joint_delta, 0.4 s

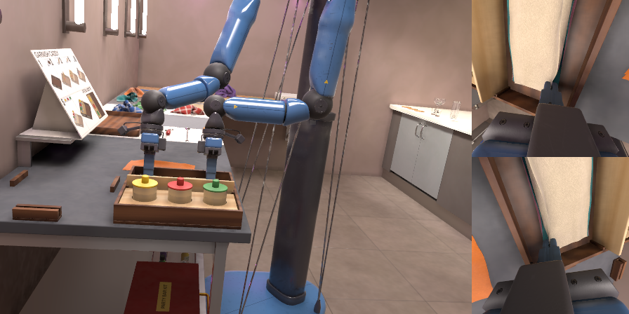R joints -20 21 62 13 -69 -134, 557 10 888, 15 28 -95, 46 83 32, 2. L joints -32 -4 94 -18 -91 3, 392 101 888, 15 27 -95, -46 -83 -31, 2. Torso joints 840. Base. Camera 1052 1099 1286, -58 -77 -26, -81 57 10

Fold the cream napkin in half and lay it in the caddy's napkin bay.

R498500502494499503514 L500500499500501500511 B500500500
